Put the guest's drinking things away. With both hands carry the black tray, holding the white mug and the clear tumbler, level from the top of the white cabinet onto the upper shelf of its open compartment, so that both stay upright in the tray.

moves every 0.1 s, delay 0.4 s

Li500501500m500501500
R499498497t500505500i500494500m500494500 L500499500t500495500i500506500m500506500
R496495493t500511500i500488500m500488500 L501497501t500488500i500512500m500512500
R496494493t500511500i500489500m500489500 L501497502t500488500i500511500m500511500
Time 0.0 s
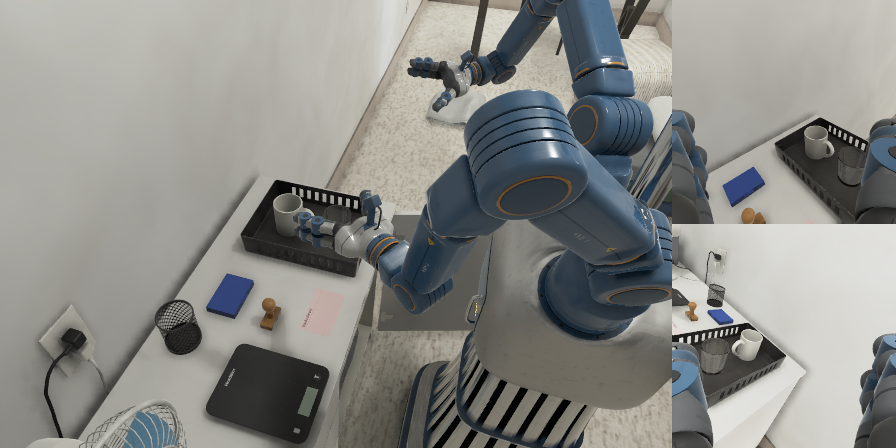C545 R561652530407507465465469588115t500428616i515570617m485570617e626582511 L501646403442507581582504558114t500572616i515429617m485429617e544568339

Rt500510499i500490499m500490499 Lt500490499i500511499m500511499
Rt500510499i500490499m500490499 Lt500490499i500511499m500511499
Rt500511500i500489500m500489500 L500499500t500489500i500511500m500511500
Rt500511500i500488500m500488500 Lt500488500i500512500m500512500
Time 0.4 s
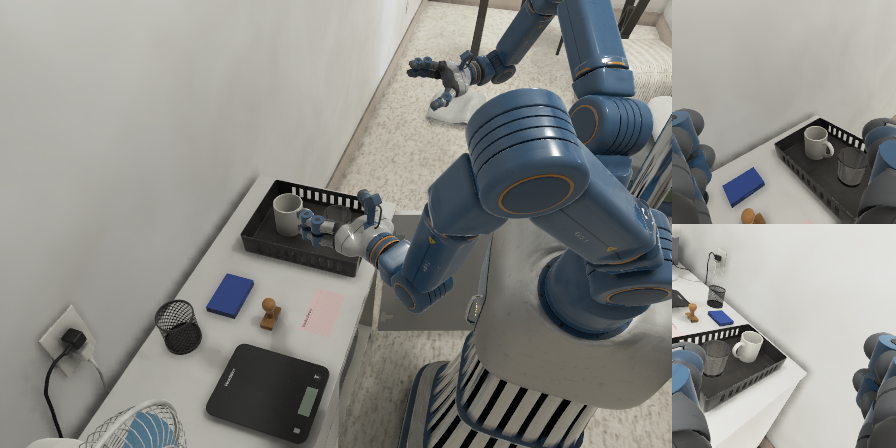C545 R560650528406507465465469588101t500437617i515560618m485560618e626580510 L501645403442507581581504558100t500562617i515440618m485440618e544567339

Rt500512500i500488500m500488500 Lt500488500i500512500m500512500
Rt500511500i500488500m500488500 Lt500488500i500512500m500512500
Rt500511500i500488500m500488500 Lt500488500i500512500m500512500
R500498500t500512500i500488500m500488500 L500498500t500488500i500512500m500512500
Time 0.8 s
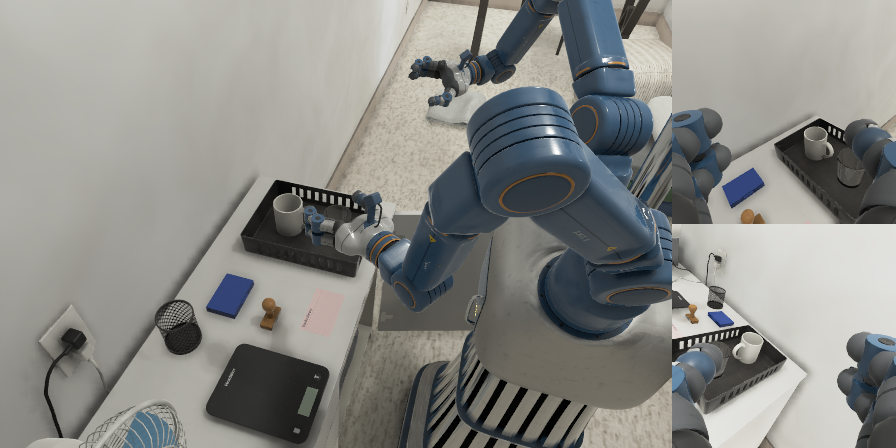C545 R560650528406507465465469588078t500449616i515549618m485549618e626580510 L501645403442507581581504558076t500551616i515452617m485452617e544567339

R500494499t500512500i500488500m500488500e500494500 L500494500t500488500i500512500m500512500e500494500
R500487499t500512500i500489500m500489500e500488500 L501488500t500487500i500512500m500512500e499488500
R501482500t500507498i500494498m500494498e500482500 L501482500t500496499i500502499m500502499e499482500
R501478500t500503500i500497500m500497500e500478499 L500478500t500490496i500509497m500509497e501478500
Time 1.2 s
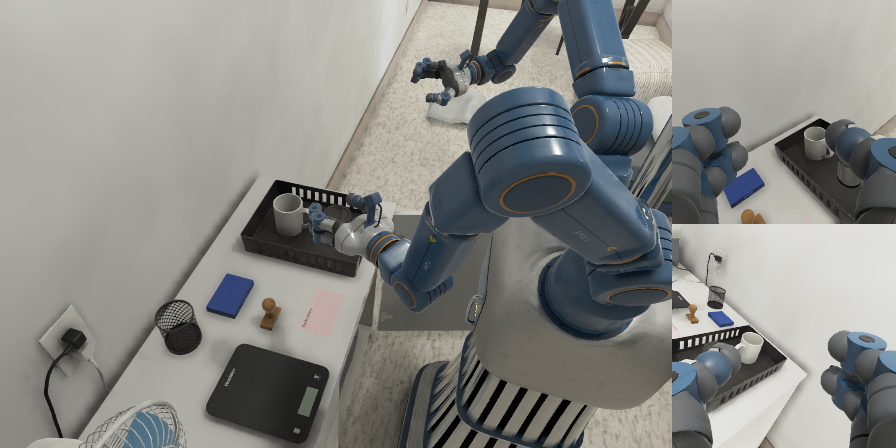C545 R560650528406507465465469588052t500462616i515536618m485536618e626580510 L501645403442507581581504558050t500537616i515465618m485465618e545567339

R500474500t500504499i500497499m500497499e500476498 L500474500t500495500i500505500m500505500e504475500
R500475500t500511496i500491497m500491497e501477498 L500475500i500504501m500504501e504476499
R500479500t500518491i500485494m500485494e500480500 L501479500t500500501i500501501m500501501e500480500
R500479500t500499501i500501501m500501501e500480500 L501479500t500493497i500506498m500506498e500480500
